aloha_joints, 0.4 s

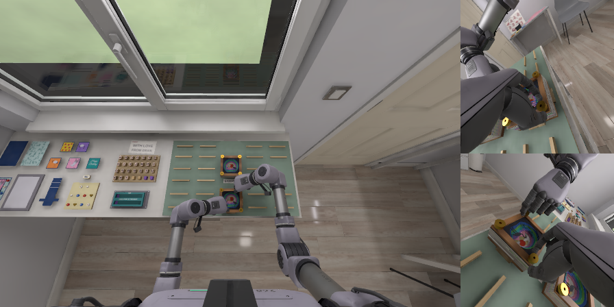R joints 1 -2 79 -144 90 73, 340 -57 75, 0 4 -100, -23 97 4, 14, tips 14 26 124, 22 67 126, 5 44 71, -11 40 63, -27 37 57. L joints -24 -3 100 -142 73 88, 236 48 76, 0 -4 -100, -18 98 -4, 12, tips 16 -27 124, 22 -65 124, 5 -43 64, -12 -41 57, -27 -39 52. Torso joints 776. Base. Head 0 69. Camera 216 0 924, 36 0 -93, 0 -100 0
[-0.416, -0.046, 1.738, -2.472, 1.275, 1.544, 0.13, 0.016, -0.027, 0.124, 0.022, -0.065, 0.124, 0.005, -0.043, 0.064, -0.012, -0.041, 0.057, -0.027, -0.039, 0.052, 0.013, -0.026, 1.372, -2.506, 1.564, 1.277, 0.15, 0.014, 0.026, 0.124, 0.022, 0.067, 0.126, 0.005, 0.044, 0.071, -0.011, 0.040, 0.063, -0.027, 0.037, 0.057, 0.776, 0.000, 0.000, 0.000, 0.002, 1.198]

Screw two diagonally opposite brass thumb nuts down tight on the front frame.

[-0.596, -0.114, 1.833, -2.556, 0.872, 1.916, 0.15, 0.015, -0.026, 0.124, 0.022, -0.067, 0.126, 0.005, -0.043, 0.073, -0.011, -0.040, 0.065, -0.027, -0.037, 0.058, 0.189, -0.106, 1.181, -2.773, 1.878, 0.784, 0.16, 0.014, 0.025, 0.124, 0.022, 0.067, 0.126, 0.005, 0.044, 0.073, -0.011, 0.040, 0.065, -0.027, 0.037, 0.058, 0.776, 0.000, 0.000, 0.000, -0.001, 1.198]
